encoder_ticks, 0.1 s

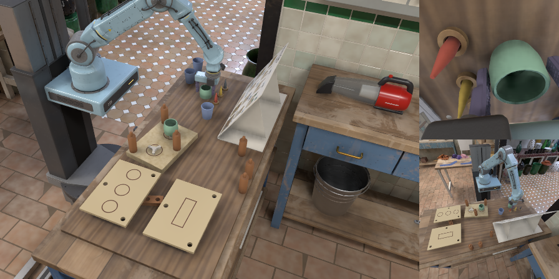R joints -20 49 3 97 -15 40 99, 567 201 44, 0 -1 -100, -99 -10 0, 63. Torso joints 514. Base. Camera 1036 -1125 1049, -24 69 -68, 93 37 4
1822,2605,2080,3151,1882,2499,3177,63,514,0,0,2048

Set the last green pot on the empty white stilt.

1820,2609,2079,3153,1884,2491,3179,63,514,0,0,2048
